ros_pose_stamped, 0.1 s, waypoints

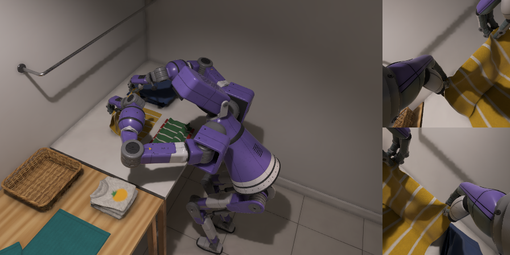R 648 -95 963, 35 0 -94, 92 21 34, 0, tips 15 47 120, 18 61 125, 4 57 124, -13 54 122. L 640 97 964, 35 0 -94, -92 21 -34, 0, tips 17 -47 120, 16 -60 125, 4 -57 125, -13 -53 122. Base. Camera -191 1063 2032, 27 -67 -69, -90 -42 5
right_pose: {position: {x: 0.6481, y: -0.0947, z: 0.9632}, orientation: {x: 0.619, y: 0.765, z: 0.111, w: 0.137}}
right_gripper: {position: 0.0000}
right_thumb: {thumb_x: 0.0153, thumb_y: 0.0472, thumb_z: 0.1197}
right_index: {index_x: 0.0176, index_y: 0.0607, index_z: 0.1249}
right_middle: {middle_x: 0.0040, middle_y: 0.0571, middle_z: 0.1243}
right_ring: {ring_x: -0.0126, ring_y: 0.0537, ring_z: 0.1218}
left_pose: {position: {x: 0.6403, y: 0.0971, z: 0.9636}, orientation: {x: -0.618, y: 0.765, z: -0.111, w: 0.140}}
left_gripper: {position: 0.0000}
left_thumb: {thumb_x: 0.0165, thumb_y: -0.0473, thumb_z: 0.1201}
left_index: {index_x: 0.0161, index_y: -0.0601, index_z: 0.1250}
left_middle: {middle_x: 0.0040, middle_y: -0.0567, middle_z: 0.1248}
left_ring: {ring_x: -0.0128, ring_y: -0.0528, ring_z: 0.1221}
base: {forward: 0.0000, left: 0.0000, turn_left: 0.000}

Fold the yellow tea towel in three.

right_pose: {position: {x: 0.6498, y: -0.0957, z: 0.9736}, orientation: {x: 0.619, y: 0.763, z: 0.117, w: 0.143}}
right_thumb: {thumb_x: 0.0193, thumb_y: 0.0677, thumb_z: 0.1087}
right_index: {index_x: 0.0196, index_y: 0.0392, index_z: 0.1160}
right_middle: {middle_x: 0.0047, middle_y: 0.0486, middle_z: 0.1202}
right_ring: {ring_x: -0.0126, ring_y: 0.0536, ring_z: 0.1218}
left_pose: {position: {x: 0.6421, y: 0.0976, z: 0.9739}, orientation: {x: -0.618, y: 0.764, z: -0.117, w: 0.142}}
left_thumb: {thumb_x: 0.0192, thumb_y: -0.0693, thumb_z: 0.1080}
left_index: {index_x: 0.0195, index_y: -0.0382, index_z: 0.1160}
left_middle: {middle_x: 0.0048, middle_y: -0.0473, middle_z: 0.1200}
left_ring: {ring_x: -0.0128, ring_y: -0.0536, ring_z: 0.1220}
base: {forward: 0.0002, left: -0.0002, turn_left: 0.000}
